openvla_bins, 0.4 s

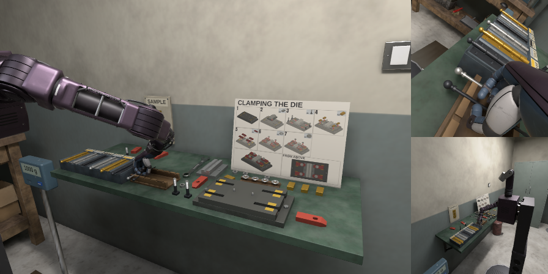R -257 157 1049, -4 99 13, -88 -10 46, 3, tips 14 28 90, 15 50 91, 5 36 62, -8 34 55, -17 33 50. Base. Camera 469, -5 -95 -29

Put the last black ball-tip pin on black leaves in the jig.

128 128 128 128 128 128 0 128 129 128 128 123 128 128 128 128 128 128 128 128 128 128 128 128 128
